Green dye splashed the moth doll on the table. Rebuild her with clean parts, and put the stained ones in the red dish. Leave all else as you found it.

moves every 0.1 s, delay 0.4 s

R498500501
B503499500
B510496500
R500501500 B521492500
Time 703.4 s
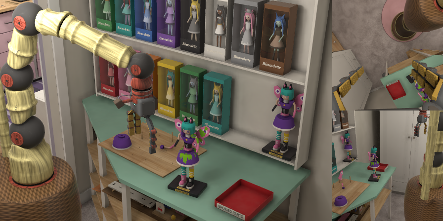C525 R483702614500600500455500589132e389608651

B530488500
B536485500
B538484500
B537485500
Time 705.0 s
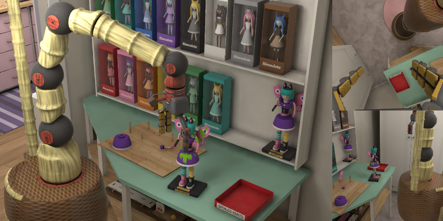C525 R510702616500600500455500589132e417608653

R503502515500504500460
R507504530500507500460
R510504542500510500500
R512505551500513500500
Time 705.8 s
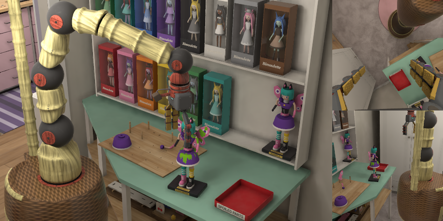C525 R515704632499600499469501595118e417608656

R514505556501514499460
R514506555501515499460
R514506555501515500460
R514506555501515500460
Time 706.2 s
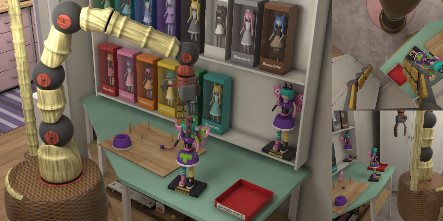C525 R522706657499600498491501600077e421609660

R514506556501514499460
R514505556501514499500
R514505555501515499500
R515505555501515500500
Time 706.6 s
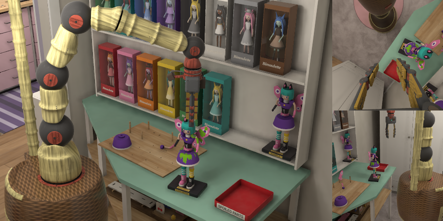C525 R529708680499600498513502599041e429611664

R514506554501514500500
R513505548502513499500
R510504539502511499500
R507503527501508499500
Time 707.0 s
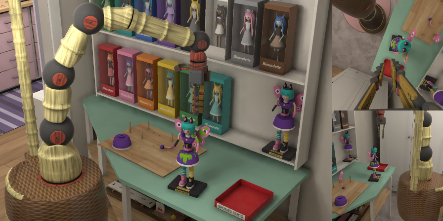C525 R534710700499600498530502595014e438614672

R504502516501505500500
R502501506
R500500501
hold
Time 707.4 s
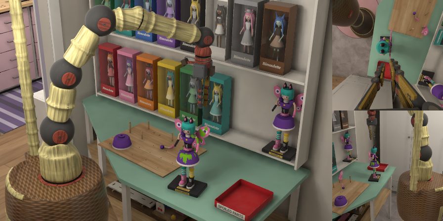C525 R539712718500600499545501589014e444618679

hold
hold
hold
R500501498
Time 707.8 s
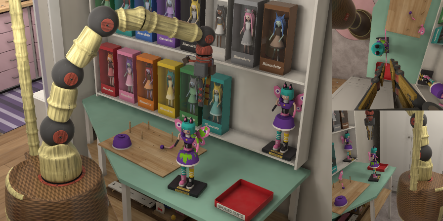C525 R539712719500600500546500589014e445618680

R499501497
hold
R499501498
hold
hold
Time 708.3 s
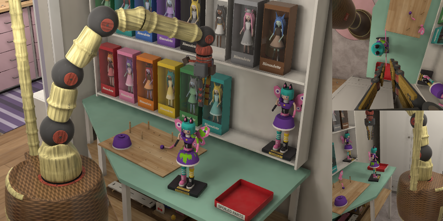C525 R539712719500600500546500589014e445618680

R499506498
R499513498500501500500
R499524496
R499533496499502500500
R499536495
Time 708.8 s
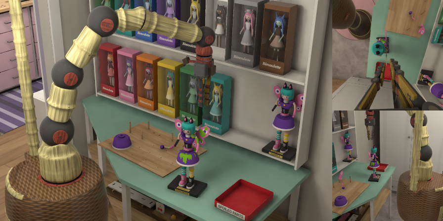C525 R540713718500600500546500589014e445618680

R499533496
R499523496500501499500
R498515497
hold
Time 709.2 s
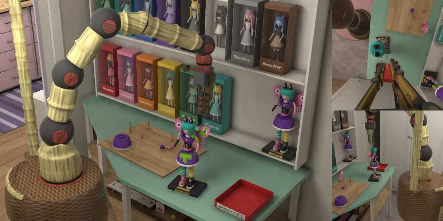C525 R540726717499600499548502588014e449621681

R499502498
hold
hold
R500506499
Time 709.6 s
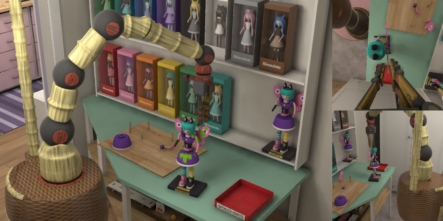C525 R539731717500600499549501587014e450622681

R500512499
R499521499
R499525499
R499527498
R499524498
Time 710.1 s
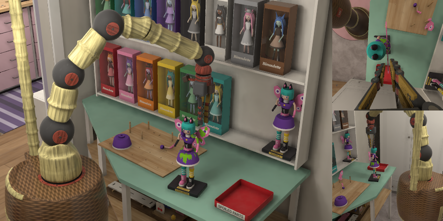C525 R539733717500600499549501587014e451622681

R499518499
R499512499
R499506499
hold
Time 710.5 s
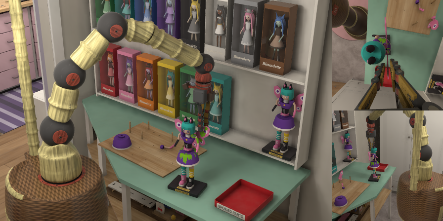C525 R540742716499600499549502587014e454625683

hold
R499500499500500500485
hold
hold
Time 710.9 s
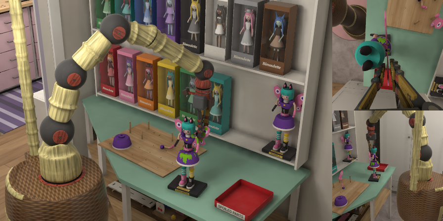C525 R540747716500600499549501587014e455626683

hold
hold
hold
hold
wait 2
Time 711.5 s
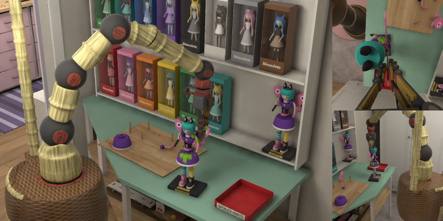C525 R539747716500600499549501587003e455626683

hold
hold
hold
hold
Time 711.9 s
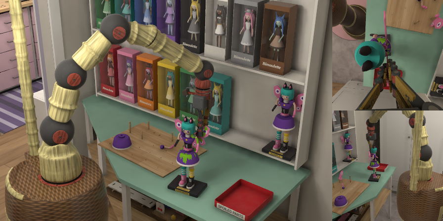C525 R540747717500600499549501587002e455626683

hold
R499498499
R499497499
R499496499
R500497499
R500497499
R500496499
hold
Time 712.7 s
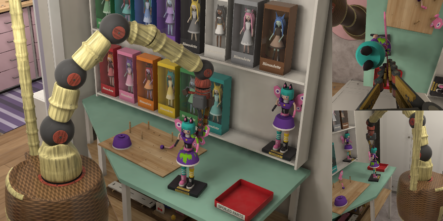C525 R539745717500600499549501587002e455626683

hold
hold
R501499499
R505497500
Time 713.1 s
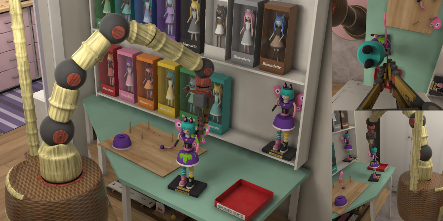C525 R540744717500600499549501587002e454625683

R513497499
R521499498501500500500
R529502493502500500500
R531506487503500499500
R526513481507499496500
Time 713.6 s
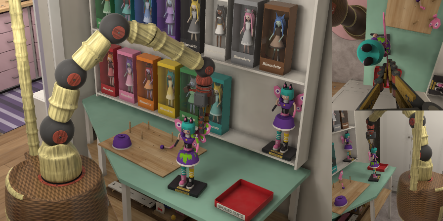C525 R542743717500600499549501587002e456626683

R518520477511499494500
R511527474514498493500
R509532472516498492500
R510535471517498492500
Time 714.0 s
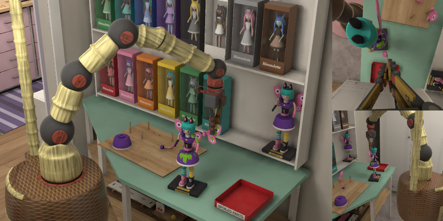C525 R555747712502600505548495588002e463631681

R511536471517498492500
R511536471517498492500
R509536471517498491500
R509535472517499491500
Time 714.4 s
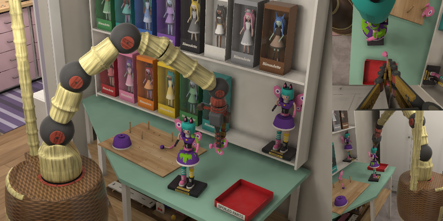C525 R560759701511596527544471585002e466633671

R509535472516499491500
R509535472516499491500
R509535473516498491500
R508530476514499491500
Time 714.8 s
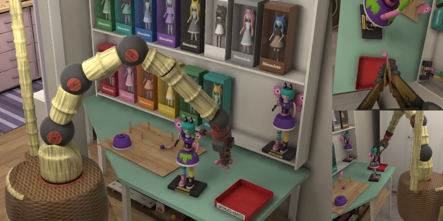C525 R564772691519586547538450578002e473642659

R506524481512499492500
R503516487508500495500
R501511492505500497500
R500505497
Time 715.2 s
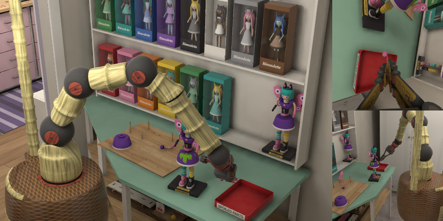C525 R568785679526572565529430566002e481658646

hold
hold
hold
hold
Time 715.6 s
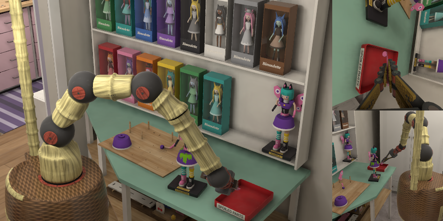C525 R569790675530564570525424559002e484665641

R498500501
R498500502
hold
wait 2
R499505502500501500500
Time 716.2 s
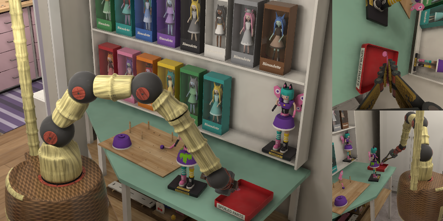C525 R569790675530565570525424560002e484665641

R500510504
R501516506500502500500
R502518506
R501520506
R501519506
